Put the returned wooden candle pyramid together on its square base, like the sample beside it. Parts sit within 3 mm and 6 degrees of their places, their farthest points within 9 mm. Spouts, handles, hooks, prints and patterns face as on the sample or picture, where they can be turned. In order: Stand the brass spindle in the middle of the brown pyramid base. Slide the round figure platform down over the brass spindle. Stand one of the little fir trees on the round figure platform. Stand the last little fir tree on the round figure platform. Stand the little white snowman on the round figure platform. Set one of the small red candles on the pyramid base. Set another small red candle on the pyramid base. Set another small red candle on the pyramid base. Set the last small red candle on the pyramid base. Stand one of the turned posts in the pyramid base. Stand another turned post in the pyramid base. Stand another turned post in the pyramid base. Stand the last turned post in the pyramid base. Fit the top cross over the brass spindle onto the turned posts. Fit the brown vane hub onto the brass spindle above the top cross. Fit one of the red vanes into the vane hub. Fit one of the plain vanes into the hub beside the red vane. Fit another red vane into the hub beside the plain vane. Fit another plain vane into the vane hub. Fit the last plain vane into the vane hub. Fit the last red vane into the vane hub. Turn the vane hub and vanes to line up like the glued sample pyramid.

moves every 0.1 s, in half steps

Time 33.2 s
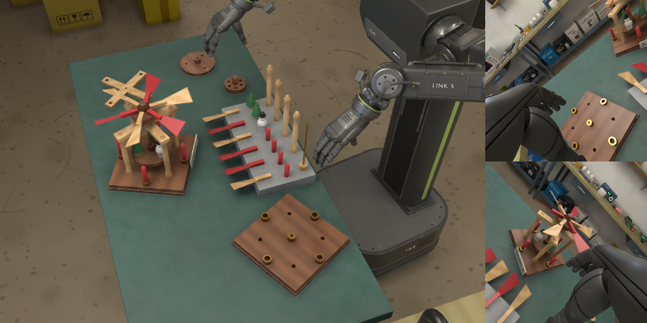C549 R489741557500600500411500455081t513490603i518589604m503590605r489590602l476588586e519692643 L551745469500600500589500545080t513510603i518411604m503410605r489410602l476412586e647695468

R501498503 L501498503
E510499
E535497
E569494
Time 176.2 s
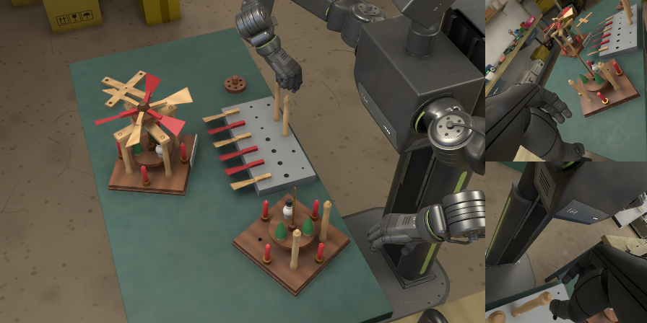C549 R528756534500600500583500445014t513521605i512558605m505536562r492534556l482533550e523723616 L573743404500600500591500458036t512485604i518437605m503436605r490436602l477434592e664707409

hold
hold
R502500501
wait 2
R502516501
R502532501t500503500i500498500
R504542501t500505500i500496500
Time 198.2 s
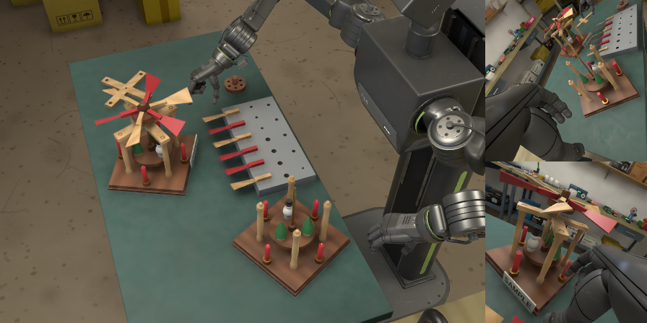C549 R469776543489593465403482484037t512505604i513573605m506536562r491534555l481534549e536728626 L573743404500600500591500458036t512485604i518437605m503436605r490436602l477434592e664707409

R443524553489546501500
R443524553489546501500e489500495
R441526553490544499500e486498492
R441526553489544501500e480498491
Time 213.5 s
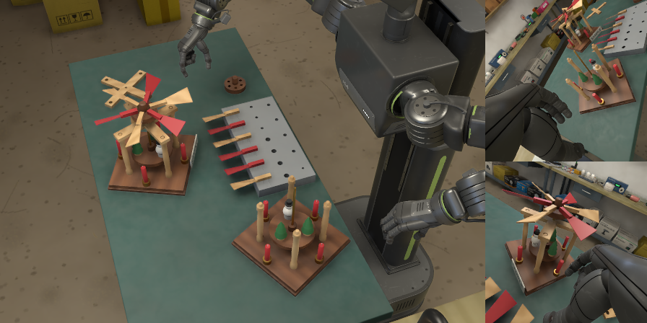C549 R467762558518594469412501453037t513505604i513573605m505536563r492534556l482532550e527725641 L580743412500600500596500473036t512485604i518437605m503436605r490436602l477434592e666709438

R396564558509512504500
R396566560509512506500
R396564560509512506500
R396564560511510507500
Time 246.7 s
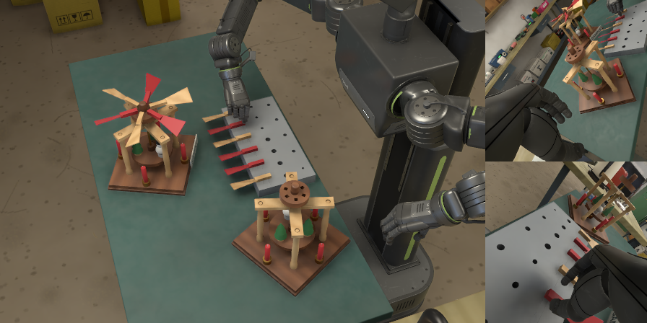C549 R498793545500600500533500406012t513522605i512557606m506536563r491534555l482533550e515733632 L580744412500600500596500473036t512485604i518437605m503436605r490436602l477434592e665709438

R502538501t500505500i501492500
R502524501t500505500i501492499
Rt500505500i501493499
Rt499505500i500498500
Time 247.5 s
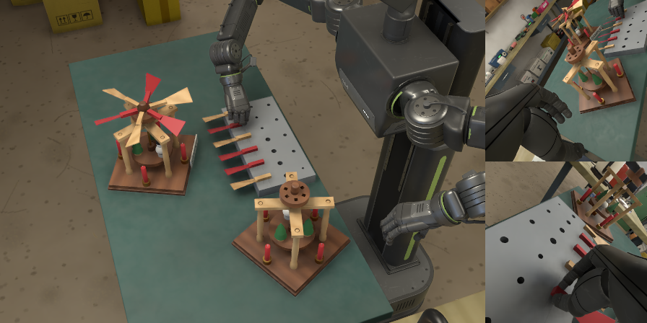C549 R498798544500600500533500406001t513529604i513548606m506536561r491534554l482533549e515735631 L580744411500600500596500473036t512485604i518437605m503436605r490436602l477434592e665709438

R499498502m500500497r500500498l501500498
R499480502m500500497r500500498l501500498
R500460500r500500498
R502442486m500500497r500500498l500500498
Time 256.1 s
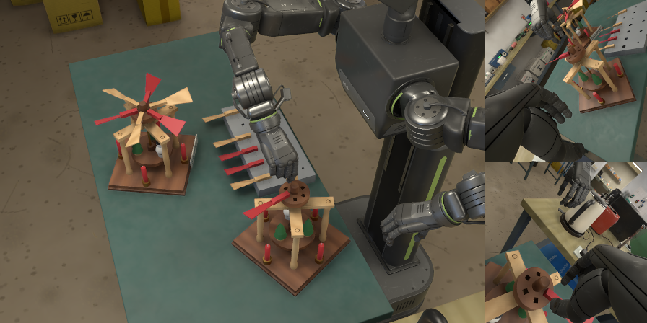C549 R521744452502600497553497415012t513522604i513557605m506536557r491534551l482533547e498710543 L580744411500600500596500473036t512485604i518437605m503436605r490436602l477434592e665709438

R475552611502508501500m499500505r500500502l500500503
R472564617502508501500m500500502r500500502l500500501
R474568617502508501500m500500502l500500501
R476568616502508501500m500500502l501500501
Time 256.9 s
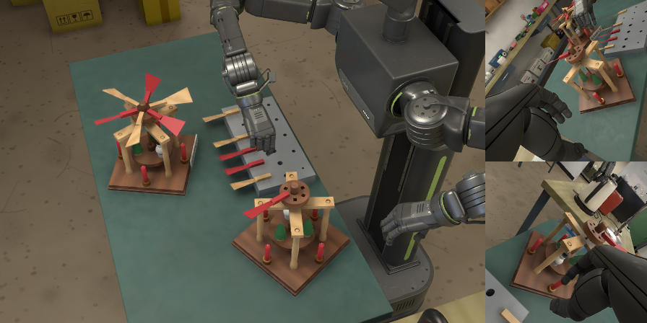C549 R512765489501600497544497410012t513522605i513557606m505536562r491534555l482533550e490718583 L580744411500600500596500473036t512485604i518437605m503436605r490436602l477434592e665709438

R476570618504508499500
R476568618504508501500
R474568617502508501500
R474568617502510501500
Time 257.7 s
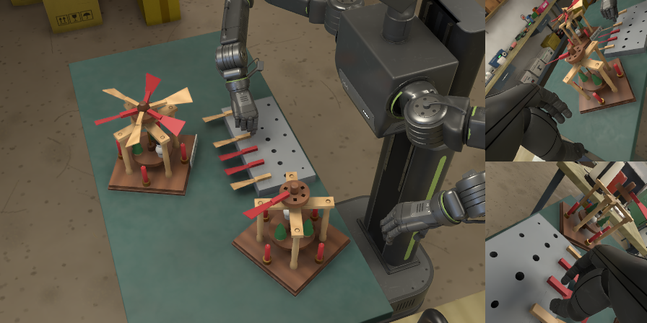C549 R503789529500600499534499406012t513522605i513557606m505536562r491534556l482533550e504730621 L580744412500600500596500473036t512485604i518437605m503436605r490436602l477434592e665709438

R494522540
R497510518502502501500
hold
hold
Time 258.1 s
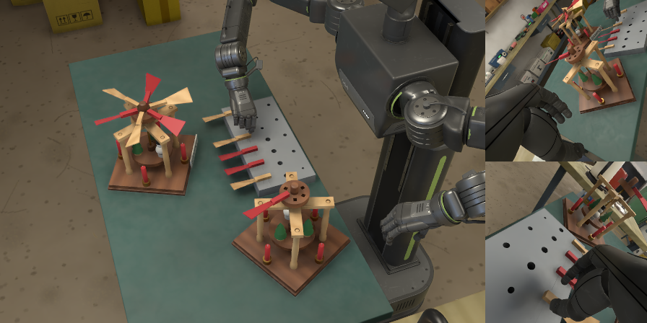C549 R502791532500600500533500406012t513522605i513557606m505536562r491534556l482533550e507731624 L580744411500600500596500473036t512485604i518437605m503436605r490436602l477434592e665709438

hold
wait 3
R502498499
hold
hold
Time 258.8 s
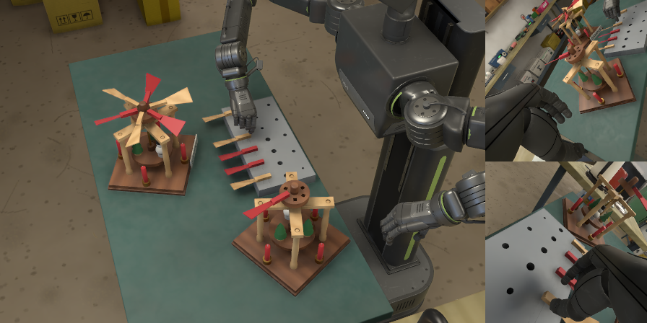C549 R502790532500600500533500406012t513522605i513557606m505536562r491534556l482533550e507731624 L580744411500600500596500473036t512485604i518437605m503436605r490436602l477434592e665709438

hold
R499516502
R499532502t500504500i500497500
R501542502t500506500i500494500
R502540501t500506500
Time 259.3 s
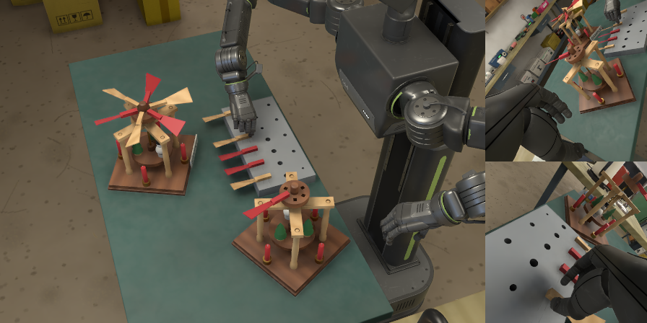C549 R502794532500600500533500406010t513524605i513556606m505536562r491534556l482533550e507733623 L580744411500600500596500473036t512485604i518437605m503436605r490436602l477434592e665709438

R502526501t500506500i500494500
Rt500506500i500494500
Rt500506500i501494500
Rt500503499i500497499
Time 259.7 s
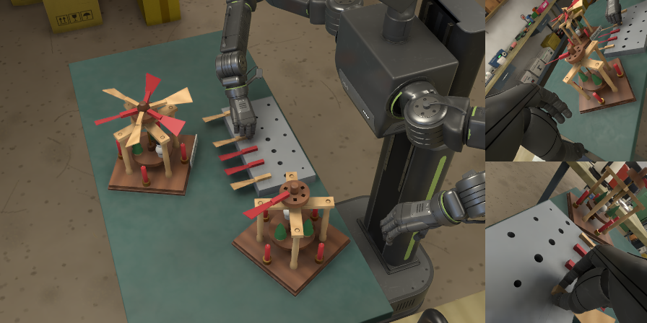C549 R502798532500600500533500406001t513529606i513550606m505536562r491534556l482533550e506734623 L580744411500600500596500473036t512485604i518437605m503436605r490436602l477434592e665709438

Rt500508497i501493497m500500499r500500499l500500499
Rt501511496i502490496m500500497r500500497l501500498
hold
R502496501i502490497m500500497l501500498
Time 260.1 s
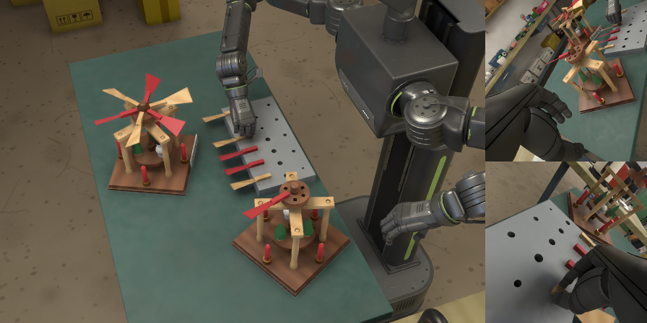C549 R502798532500600500533500406000t513530605i514549606m505536560r491534553l482533549e506734623 L580744411500600500596500473036t512485604i518437605m503436605r490436602l477434592e665709438

R502480501m500500497r500500498l501500498
R502460499r500500498
R505442487500504500500
R511434468500510500500m500500497r500500498l500500498e486472484
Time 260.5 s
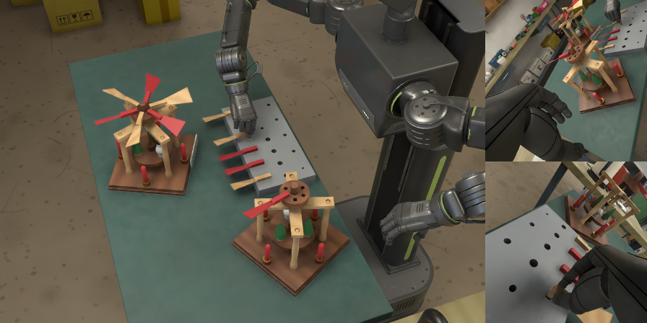C549 R502793531500600500532500405000t512530605i514549606m505536557r491534551l483533547e506733623 L580744412500600500596500473036t512485604i518437605m503436605r490436602l477434592e665709438

R517432436500520500500e467466458
R523434411500526500500e453462434
R527436395500532500500m500500498r500501498l500500498
R531434390500532500500
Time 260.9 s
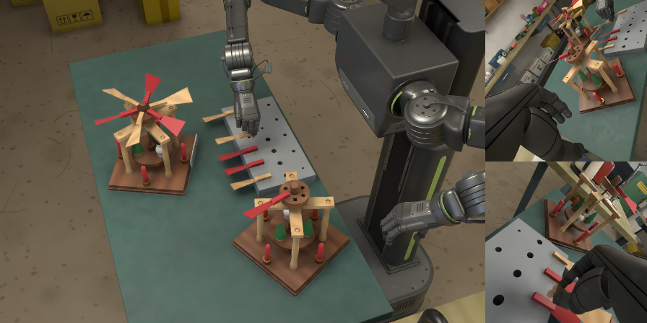C549 R505781518500600501519501402000t512530605i514549606m505536554r492534550l482533545e499726613 L580744411500600500596500473036t512485604i518437605m503436605r490436602l477434592e665709438

R531434388500534500500
R531434388500534500500t502511496m500501499r500501498l500501499
R531434388500534500500e468450376
R531432390498534499500e481444375
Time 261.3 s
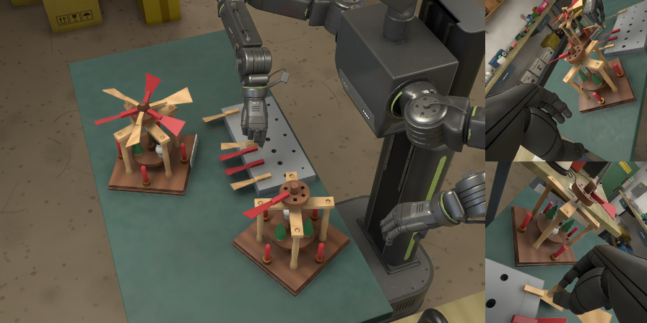C549 R510770498500600502499502400000t513531605i514550606m505537553r492535547l482534543e492719593 L580744411500600500596500473036t512485604i518437605m503436605r490436602l477434592e665709438

R531432390498534499500
R531434390498536499500
R531434390500534500500
R529434390500534500500
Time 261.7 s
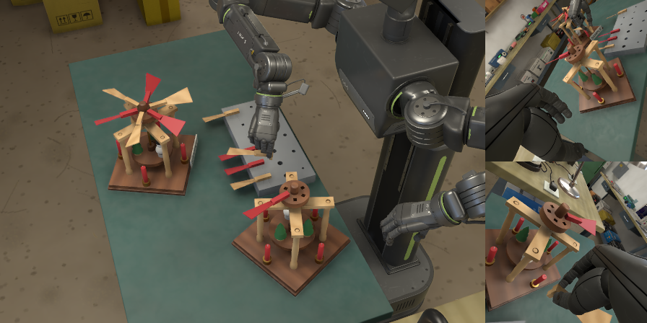C549 R516758479501600502478502402000t513531604i514550606m505537553r492535547l482534543e491709571 L580744411500600500596500473036t512485604i518437605m503436605r490436602l477434592e665709438

R529434390499534502500e536446377
R530436392498534501500e547446382
R528446402498532499500
R524462417498528499500
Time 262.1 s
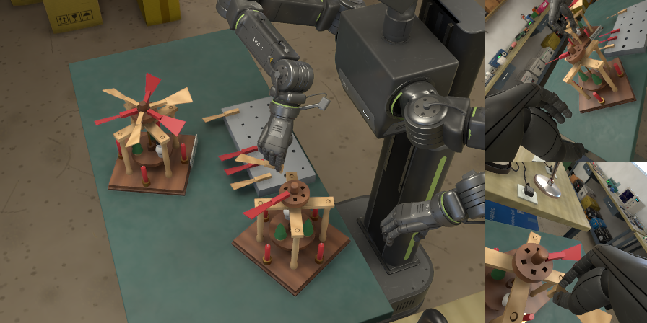C549 R521748459501600502459502409000t513531604i514550606m505537553r492535547l482534543e498700550 L580744411500600500596500473036t512485604i518437605m503436605r490436602l477434592e665709438

R515492444498520499500t502510497i501489496r500501500l500501500
R508516469
R503522488
hold
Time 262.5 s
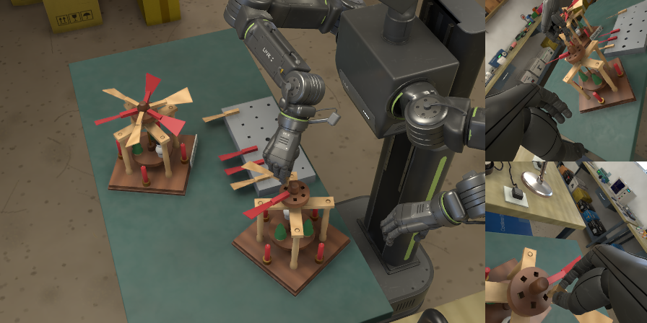C549 R523748451502600502452502413001t513530605i513549606m505537553r492536547l481535543e502700541 L580744411500600500596500473036t512485604i518437605m503436605r490436602l477434592e665709438

hold
hold
hold
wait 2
R500500506
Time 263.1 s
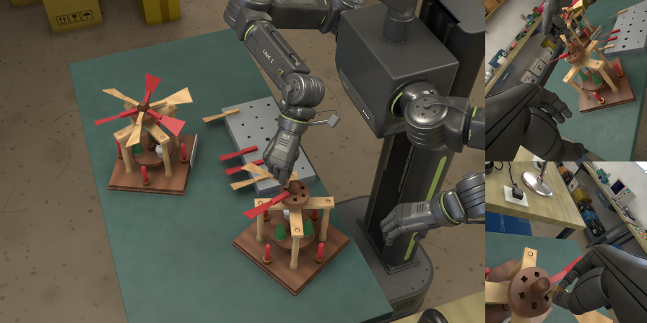C549 R522749451501600501452502412001t513530605i513549606m505537553r492536547l481535543e502700541 L580744411500600500596500473036t512485604i518437605m503436605r490436602l477434592e665709438

hold
hold
hold
hold
R501504504499498504500
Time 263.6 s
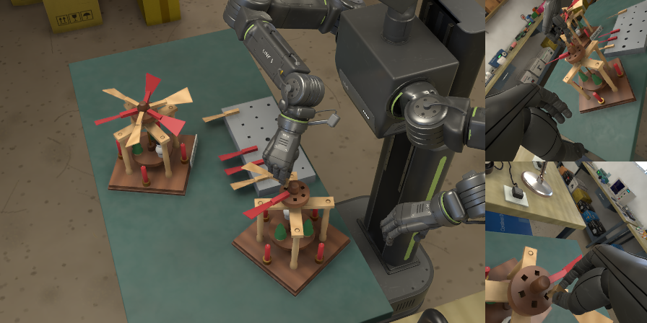C549 R522749451501600501452502412001t513530605i513549606m505537553r492536547l481535543e502700541 L580744411500600500596500473036t512485604i518437605m503436605r490436602l477434592e665709438

R503508505497496505500
R503508505
hold
hold
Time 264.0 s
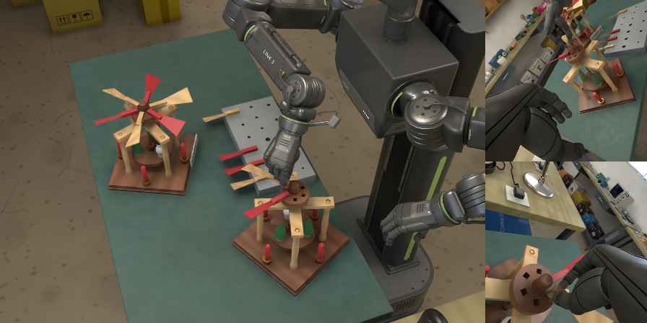C549 R523750452499600500453500412001t513530605i513549606m505537553r492536547l481535543e502701542 L580744411500600500596500473036t512485604i518437605m503436605r490436602l477434592e665709438

hold
R501502502t501512496i502488496
R499506502498500501500t501515495i502486495
R501508504
R501508504t502515495i503485494
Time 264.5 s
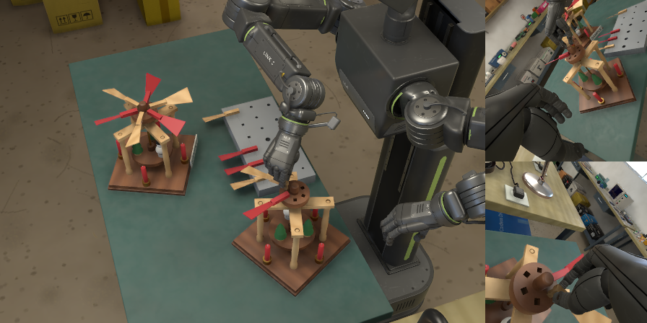C549 R522751452499600499453499412000t513531605i513549606m505537553r492536547l481535543e501701542 L580744411500600500596500473036t512485604i518437605m503436605r490436602l477434592e665709438

R503508505498500499500
R501508502496500499500
hold
hold
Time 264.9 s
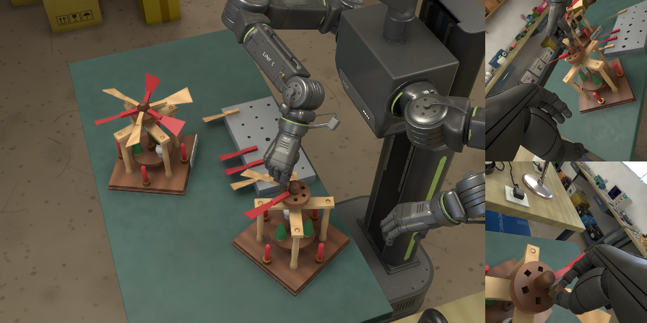C549 R522752452499600497453497412000t513531605i515549606m505537553r492536547l481535543e501702542 L580744411500600500596500473036t512485604i518437605m503436605r490436602l477434592e665709438

R501502502
hold
hold
R501500502499508502500t503523490i503477489m500500501
R503502503499514502500t505533482i506468480
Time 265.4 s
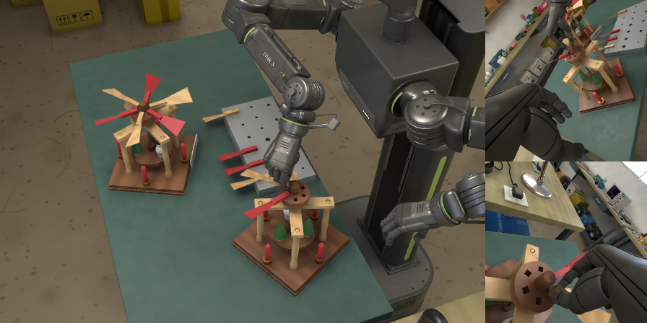C549 R522753452499600497452497412000t513531605i514549606m505538553r492536547l481535543e501702542 L580744411500600500596500473036t512485604i518437605m503436605r490436602l477434592e665709438

R503508503497514503500t506535480i507466479
R503514505495508503500m500500499
R503520505
R503524505
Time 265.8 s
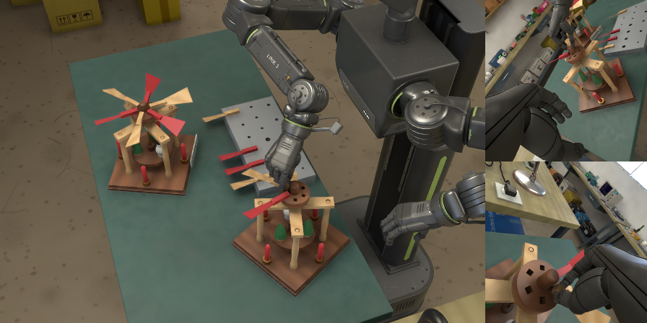C549 R523755452497600495447494415000t513532604i513549606m505537553r492536547l481535543e501702541 L580744411500600500596500473036t512485604i518437605m503436605r490436602l477434592e665709438

R501520502
hold
hold
hold
R500506500t506530484i507468481
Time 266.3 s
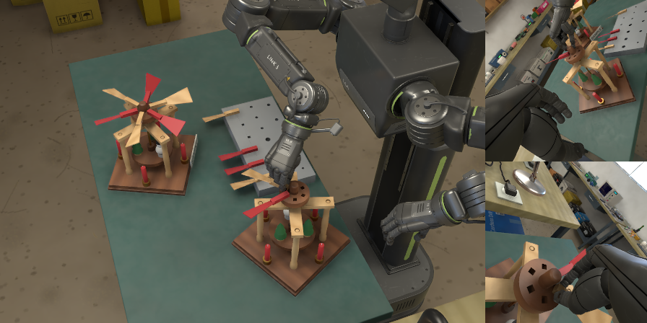C549 R523755452497600495447494415000t513532604i513549606m505537553r492536547l481535543e501703541 L580744412500600500596500473036t512485604i518437605m503436605r490436602l477434592e665709438

R500502500501498498500t505526487i506472485
R500502500500490500500t505523490i505475488
R501502498500480500500t504521491i504477489
R499502498500468500500t504519492i504479491
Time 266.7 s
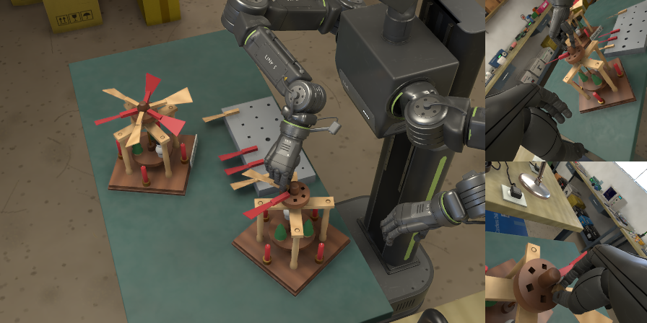C549 R523755451498600495453494412000t514531604i514549606m505537553r492536547l481535543e501703542 L580744411500600500596500473036t512485604i518437605m503436605r490436602l477434592e665709438

R497504495500462500500t503518493i504480492
R498504493500458500500t502517493i503481492
R498504493500456500500t501516494i503482492
R500504492500456500500
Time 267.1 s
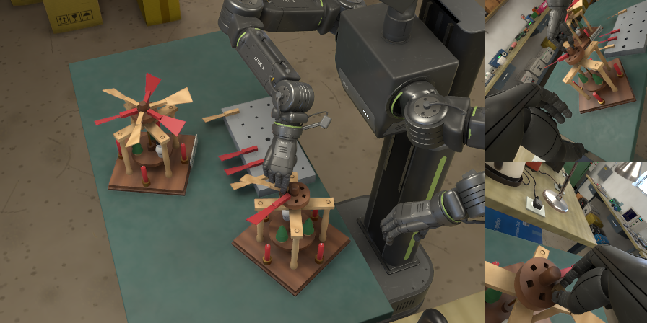C549 R522755450499600495476495403000t515531604i516549606m505537553r492536547l481535543e498707544 L580744411500600500596500473036t512485604i518437605m503436605r490436602l477434592e665709438

R500504492500456500500
R502504492500456500500t500516494
R502504494498454499500
R502504494498454499500
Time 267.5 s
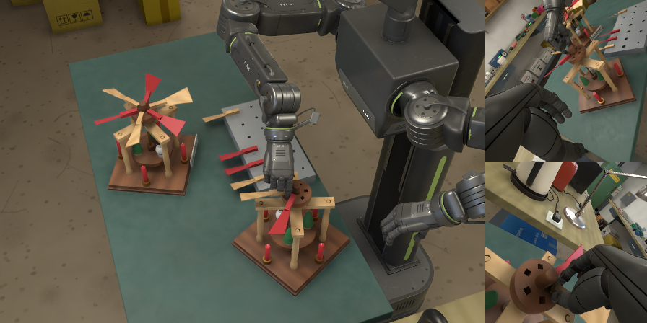C549 R522755448500600494503494400000t515531604i519549606m505537553r492536547l481535543e496711545 L580744411500600500596500473036t512485604i518437605m503436605r490436602l477434592e665709438

R503504495500454500500t501515494
R503504495500456500500
R504504493500456500500
R506504493500456500500t502515495
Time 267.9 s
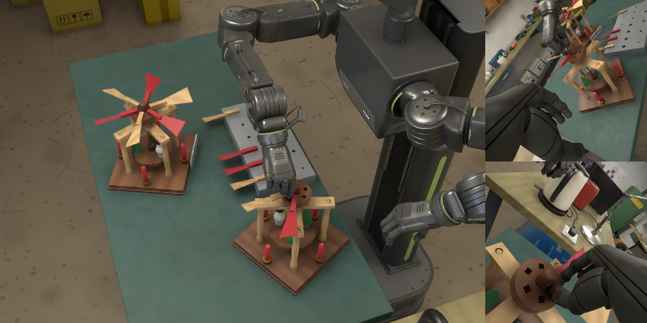C549 R522755447502600494528494404000t515531604i519548606m505537553r492536547l481535543e496718544 L580744411500600500596500473036t512485604i518437605m503436605r490436602l477434592e665709438

R506504493500454500500e508528477
R505504495500454500500e510516476
R507504496500454500500e513506474
R507504496500456500500t503516494e514504469
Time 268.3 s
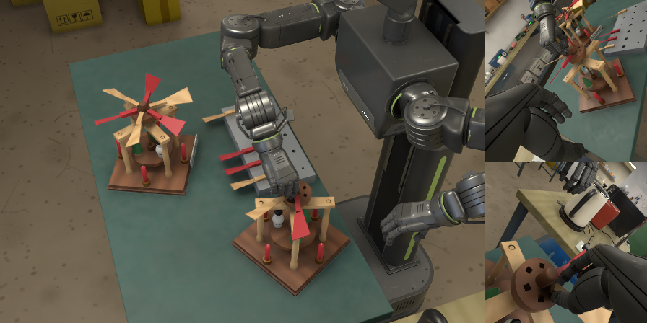C549 R523755445503600495550494413000t515530605i519548606m505537553r492536547l481535543e497721540 L580744411500600500596500473036t512485604i518437605m503436605r490436602l477434592e665710438

R507504496500458500500e516500469
R507504498500466500500
R506504500500474500500
hold
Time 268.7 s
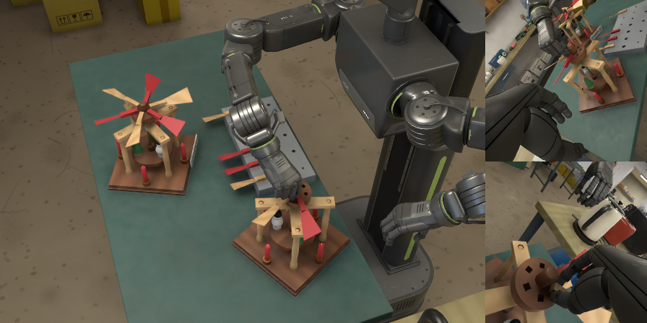C549 R524755444504600496568494427000t516530605i519548606m505537553r492536547l481535543e500721535 L580744411500600500596500473036t512485604i518437605m503436605r490436602l477434592e665709438

hold
hold
hold
R501502502e502492501
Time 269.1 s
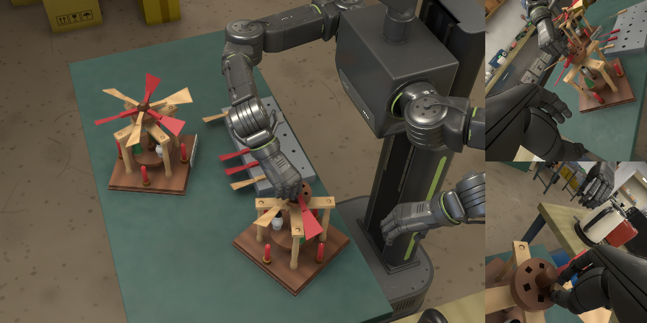C549 R524755444504600496569494428000t516530605i519548606m505537553r492536547l481535543e500721535 L580744411500600500596500473036t512485604i518437605m503436605r490436602l477434592e665709438

R501500502t502512496i497484493e502490499
R501498502t501504499i499496499e502490499
Rt500499500i501500500
R501498502t501499500i504501500
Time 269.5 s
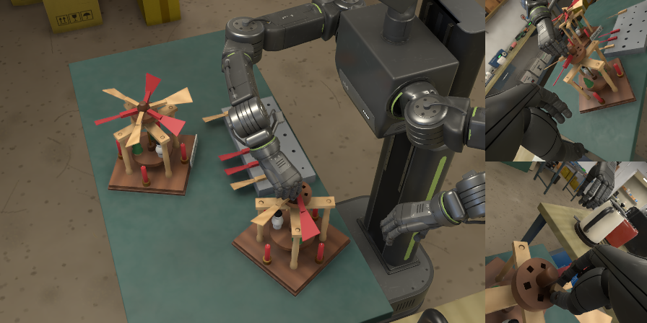C549 R524755444504600496569494428002t516529605i518550606m505537553r492536547l481535543e500719535 L580744411500600500596500473036t512485604i518437605m503436605r490436602l477434592e665709438

R501496502t501498500i502502500
R501476504t500498500i501502500
R495458511t499498500i499502500m500500502r500500501l500500501e502470507
R470454529500504500500t498494500i498506500m500499505r500500503e491468527
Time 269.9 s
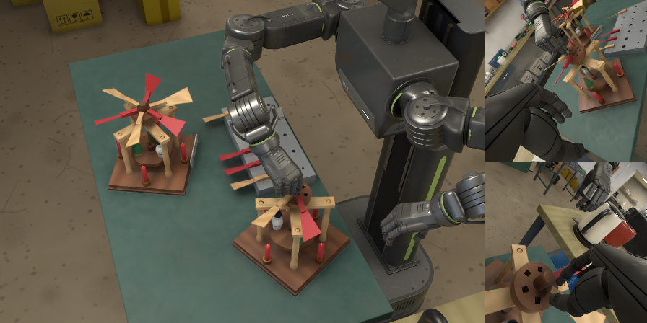C549 R523750445504600496569494428006t516526605i519552606m505537553r492536548l481535543e500718535 L580744411500600500596500473036t512485604i518437605m503436605r490436602l477434592e665709438

R443466553502510501500t497495500i496505500m500500505r500498505l501498504e477478550
R421484574502514501500i496504500m500500505r500499503l500499503e464494573
R415502589502516501500m500500505r500497504l501499504e461500593
R428526601501518502500i497501499r500498503l500499503
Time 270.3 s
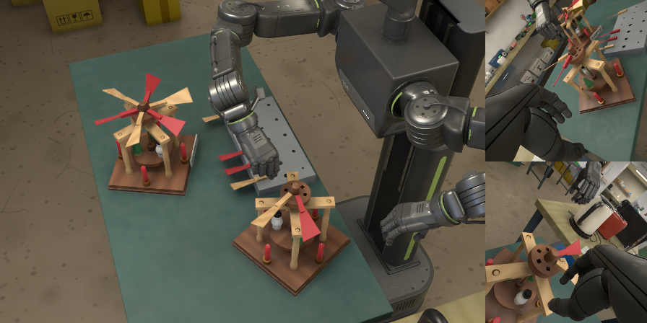C549 R510748457503600496562495422012t513522605i515557606m505537560r492534553l482534547e495715547 L580744411500600500596500473036t512485604i518437605m503436605r490436602l477434592e665709438

R449544609501518502500m500500503
R475560613504518501500r500500501
R492570611504516501500r500501501l500500501e480526615
R502576610504516501500e490522611
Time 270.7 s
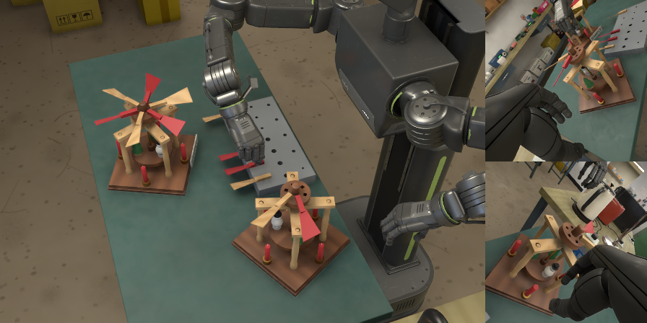C549 R505759476502600497554497416013t513522605i513557605m505537562r492533555l482533549e490718567 L580744411500600500596500473036t512485604i518437605m503436605r490436602l477434592e666709438

R504580611502516501500e498520611
R506580611502516501500
R506578611502516501500
R506578611504516501500
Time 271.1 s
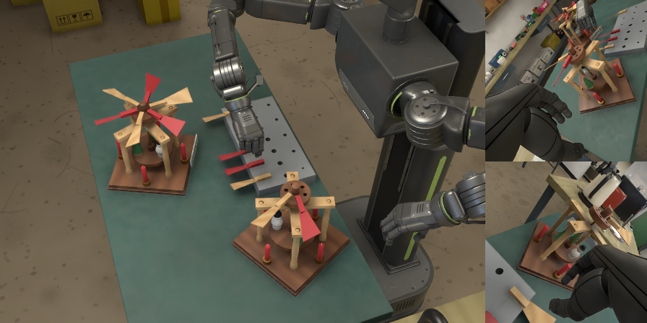C549 R506773495501600498545498411013t513522605i513557605m505537562r492534555l482533550e490723587 L580744411500600500596500473036t512485604i518437605m503436605r490436602l477434592e665709438

R504578611504516499500
R505576609504516499500
R504572602502514501500e537524594
R504560586502512501500
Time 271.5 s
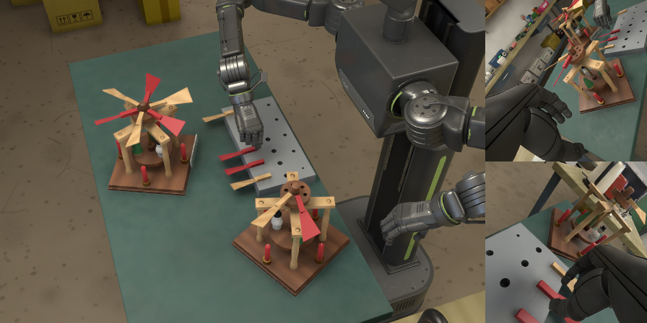C549 R506786514500600499536499407013t513522605i513557605m505537562r492534555l482533550e495728606 L580744411500600500596500473036t512485604i518437605m503436605r490436602l477434592e665709438

R504544563502510501500
R503524536
R502510517
hold
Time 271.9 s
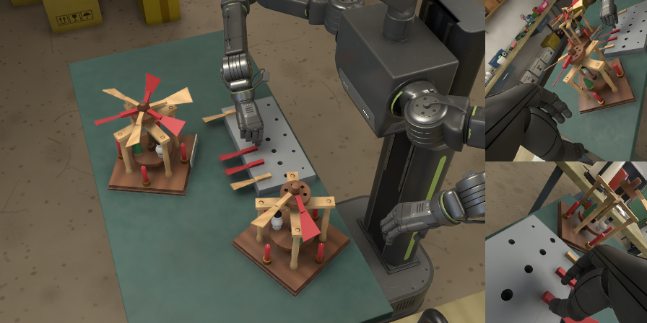C549 R507790520500600500533500406013t513522605i513557605m505537562r492534555l482533550e499730613 L580744411500600500596500473036t512485604i518437605m503436605r490436602l477434592e665709438

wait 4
R500500500
hold
hold
R502498501
hold
hold
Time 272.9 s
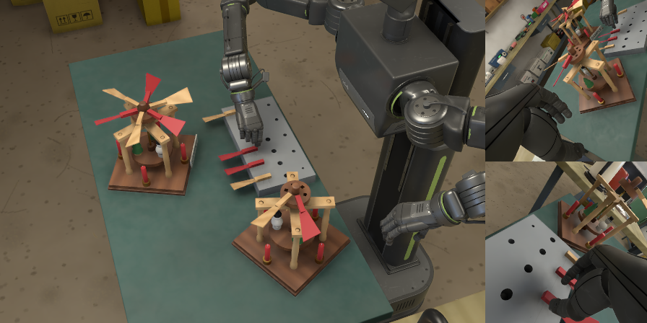C549 R506791520501600500533500406013t513522605i513557605m505537562r492534555l482533550e499730613 L580744411500600500596500473036t512485604i518437605m503436605r490436602l477434592e665709438

R502516501
R502532501t499505499i500499500
R502542501t499507499i500497500
R501538502499500502500
